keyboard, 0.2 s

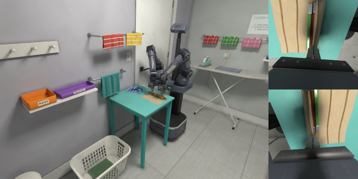R 225 748 1650, 2 100 3, -70 4 -71, 2. L 323 748 1556, 2 100 2, 70 -3 72, 2. Base. Camera 796, 0 40 92, 100 -1 0

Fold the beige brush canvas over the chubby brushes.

R> a2 f1 s2 i5 l5 L> a2 f1 s2 i5 l5
